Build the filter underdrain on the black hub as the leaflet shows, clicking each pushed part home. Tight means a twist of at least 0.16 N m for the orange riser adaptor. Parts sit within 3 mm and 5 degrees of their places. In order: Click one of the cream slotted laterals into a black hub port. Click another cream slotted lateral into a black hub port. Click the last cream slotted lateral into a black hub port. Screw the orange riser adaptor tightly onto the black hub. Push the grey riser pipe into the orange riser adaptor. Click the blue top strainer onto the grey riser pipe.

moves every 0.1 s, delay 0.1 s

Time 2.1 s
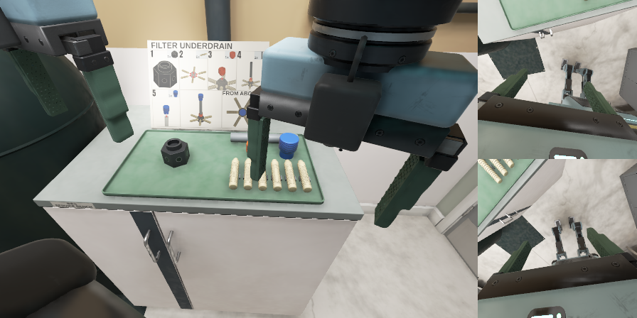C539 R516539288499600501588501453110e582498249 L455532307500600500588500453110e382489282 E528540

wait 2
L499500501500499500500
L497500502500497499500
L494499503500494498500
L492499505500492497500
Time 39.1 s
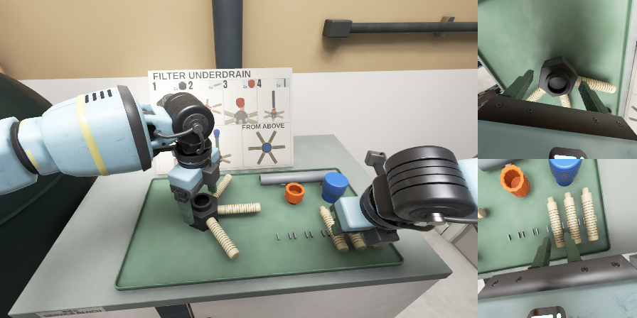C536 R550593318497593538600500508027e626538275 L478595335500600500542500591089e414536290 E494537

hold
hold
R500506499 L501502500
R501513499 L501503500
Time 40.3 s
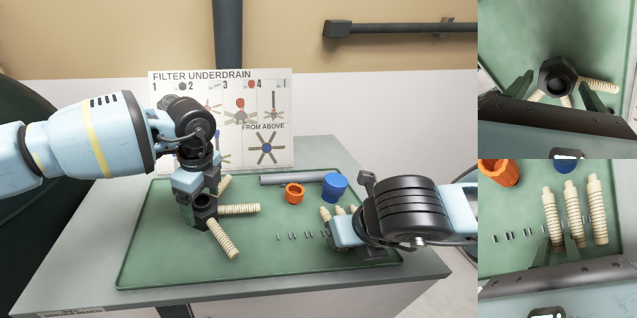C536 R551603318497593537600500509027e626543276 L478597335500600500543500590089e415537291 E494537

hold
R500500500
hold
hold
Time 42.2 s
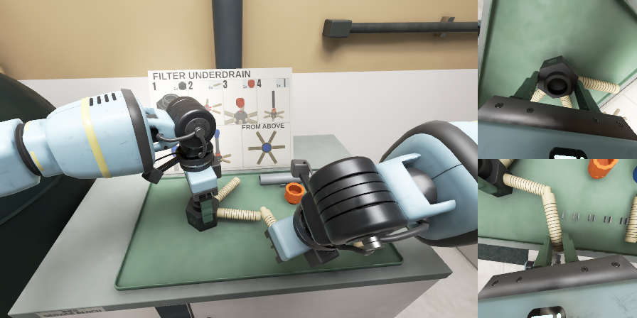C536 R516590307485593534591500541021e601533295 L478596335500600500456500590067e415537291 E494537

R462508490500489500500 L500500500500492500500
R472515497500492500500
R483519503
R492519507
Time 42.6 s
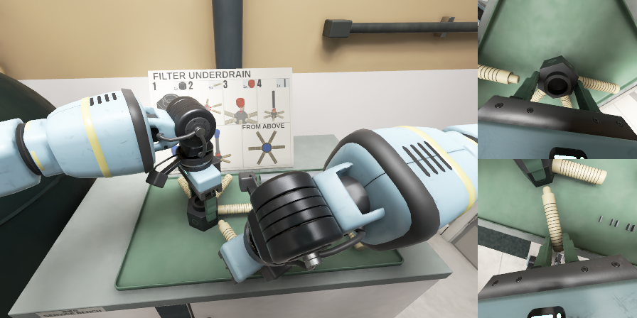C536 R499594303480593531583500556021e586535302 L478596335501600500444501583067e415537291 E494537

R495512508
R495505508e495499501
hold
hold
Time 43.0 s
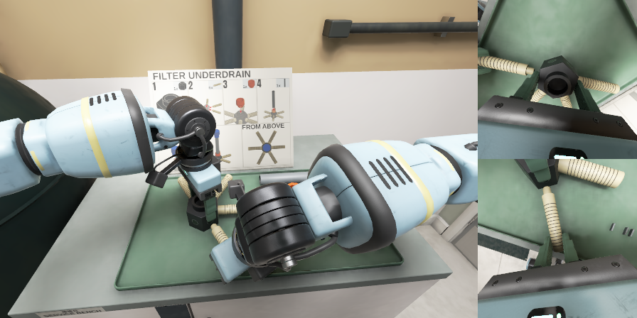C536 R496599306479593530583500556021e583538303 L478596335500600500444501583067e415536291 E494537

hold
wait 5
R501500500
hold
hold
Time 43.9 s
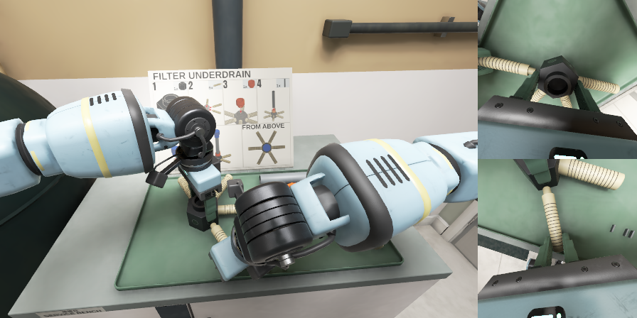C536 R496599306479593531583500556021e583538303 L478596335501600500444501583067e415537291 E494537

hold
R498499503
R497499506
R496500507
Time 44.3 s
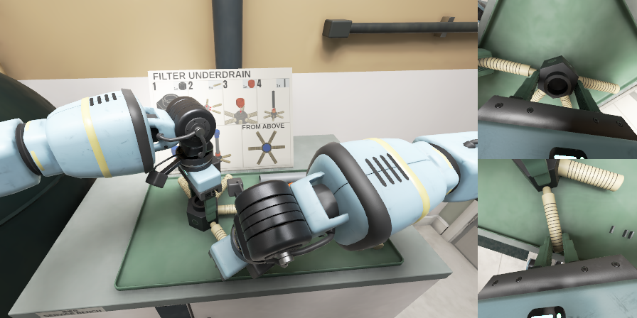C536 R495599307479593531583500556021e583538303 L478596335500600500444501583067e415537291 E494537

R496500506
R495500507 L500502500
R494500508 L500504499
R494500509 L502504497
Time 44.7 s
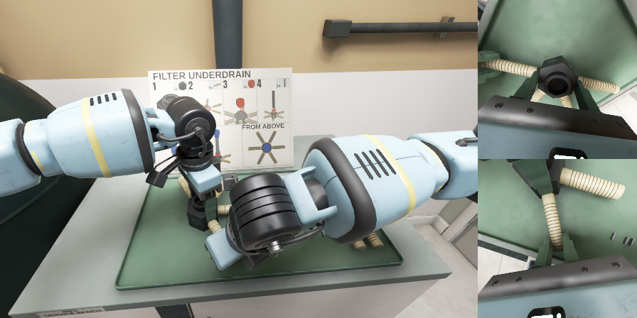C536 R493599310479593530583500556021e581538303 L478596335501600500444501583067e415537291 E494537

R495500508 L504505494e501496500
R494500511 L506505491e501497500
R492500513 L508505489
R491499513 L509505488498501499500
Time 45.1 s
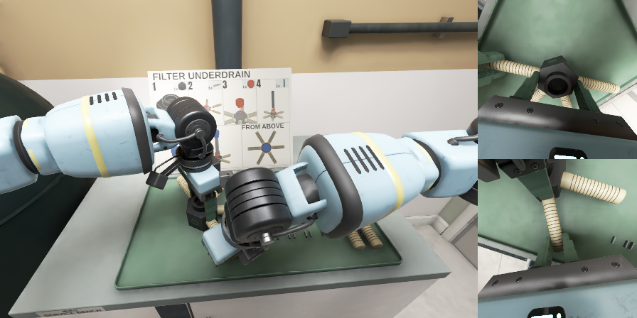C536 R492600312480594529582500557021e579538304 L478596335499600502443498582067e414535291 E494537

R492498512 L509506489
R494497509 L507505492
R497497506504500503500 L505504495
R499497502 L502503498
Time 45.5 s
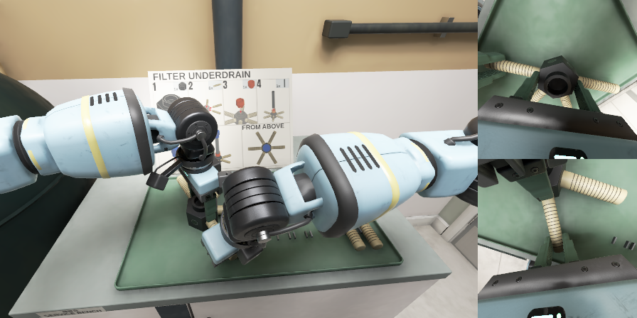C536 R492600312481594528582500557021e579538304 L478596335499600502444497582067e415535290 E494537

R501497498 L500501501
R502498498
R502499498
hold
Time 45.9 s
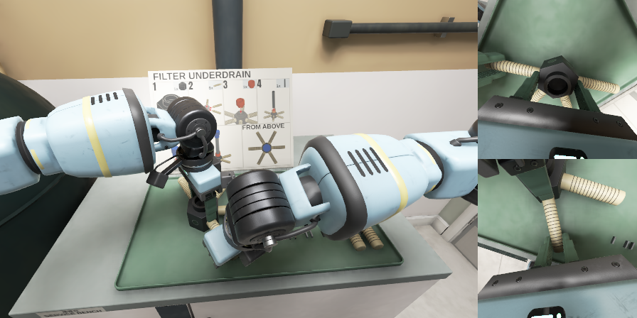C536 R493599312479593530582500557021e580538303 L479597335500600500444500583067e415536291 E494537

L498500502
R501499499501500501510
R500499499501500501506 L499500501
hold
R500500500
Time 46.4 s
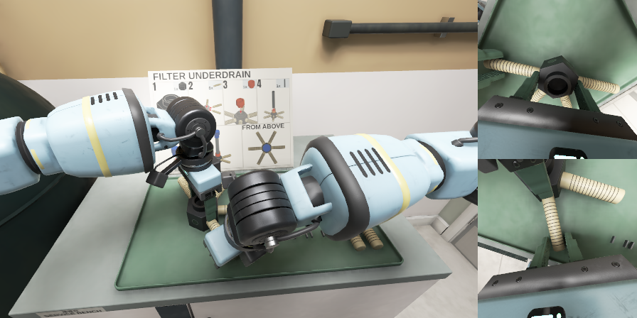C536 R493599311479593530582500557026e581538303 L478597335500600500444500583067e415536291 E494537

hold
R500499500
R500496500
R501489499
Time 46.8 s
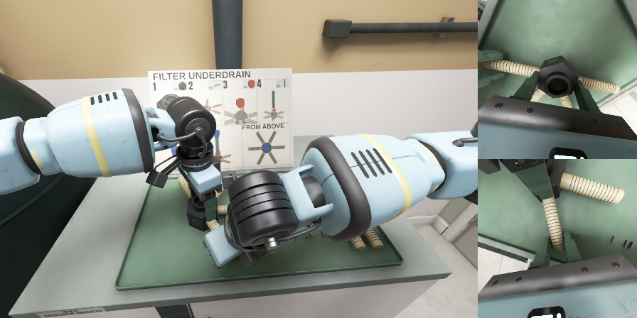C536 R493599311479593531582500557027e581538303 L478597335500600500444500583067e415536291 E494537

R505482498500501500500
R518481499500504500500
R533484502500507500500 L500500499500499500500
R544492505500510500500 L501500500500493500500
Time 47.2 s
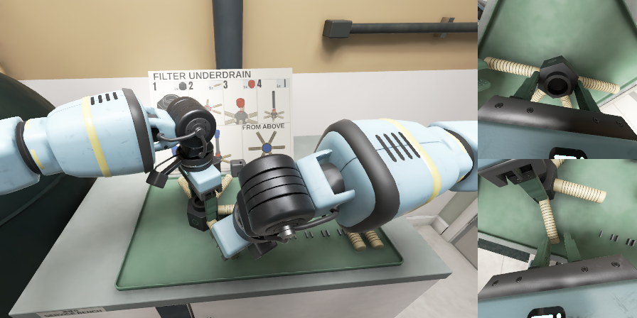C536 R498591311480593532585500553027e585535302 L478597335500600500443500582067e415536291 E494537

R549499506500511500500 L501500500500485500500
R551502507499511499500e542500480 L500500500500476500500
R552503507499512499500e542500476 L499500500500469501500
R551502506500512500500e540502473 L499500500500467501500
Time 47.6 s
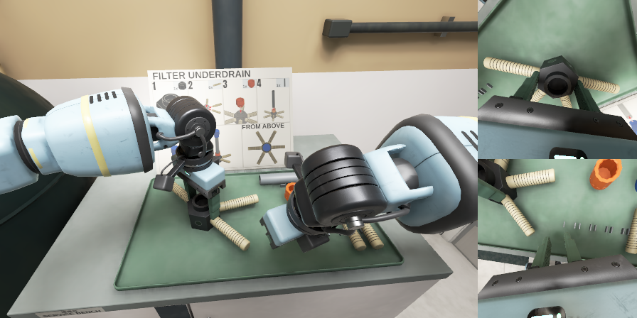C536 R520590314486593534592500538027e603533294 L478596334500600500423501563067e415535290 E494537

R551502506500512500500 L500500501501466500500
R551503507500511499500 L500500501501466500500
R550503507500511499500 L499500501500467500500
R546502506500511500500 L500500500500473500500
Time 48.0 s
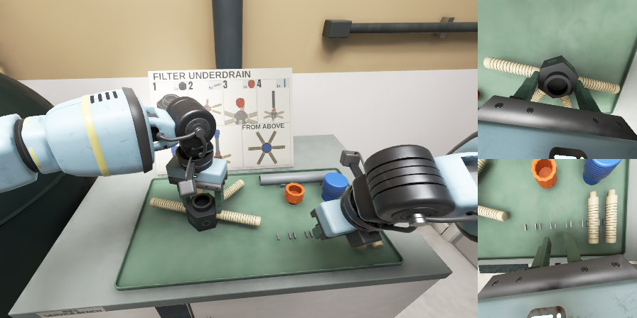C536 R543592317492593537598500521027e621536281 L478596335500600500401500517067e415535291 E494537

R541502505500510500500 L500500500500481501500
R530501504500507499500 L500500500500490501500
R519501503500504499500
R509500502
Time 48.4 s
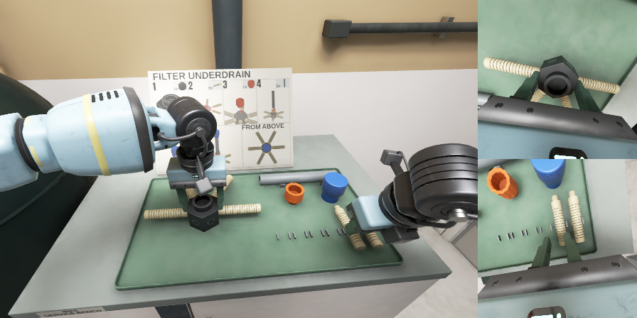C536 R559592319497593537600500509027e631539269 L478596335500600500400500493067e415534291 E494537

hold
hold
hold
hold
R500506500
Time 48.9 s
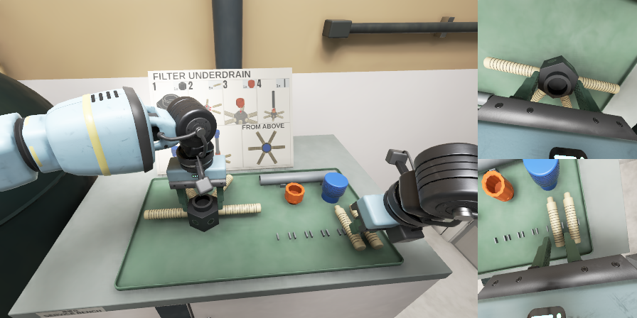C536 R560592319497593537600500508027e632540267 L478596335500600500400500493067e415534291 E494537

R500513500
R500518499
R500519499500499500500e499503501
R500517500
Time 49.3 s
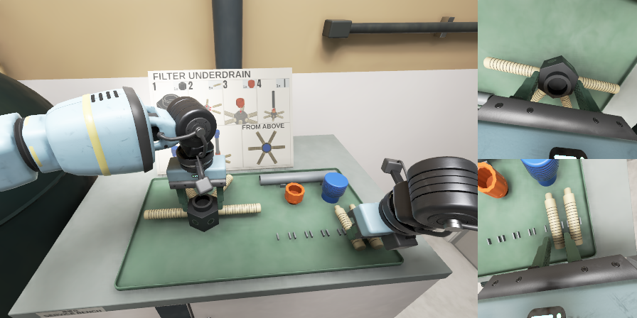C536 R560598319497593537600500508027e632541267 L478596335500600500400500493067e415534290 E494537

R500512500
R500507500
hold
hold
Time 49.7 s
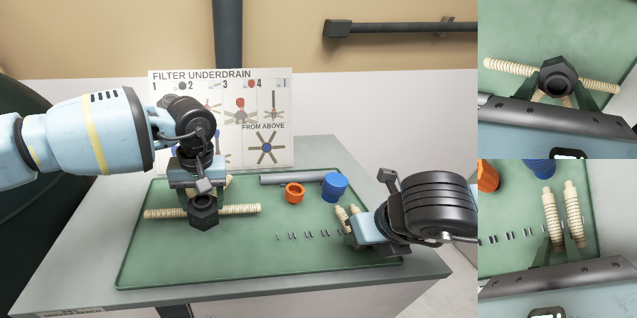C536 R560603319497593537600500509027e632542267 L478596335500600500400500493067e415534290 E494537

R500500500500500500486
hold
hold
hold
hold
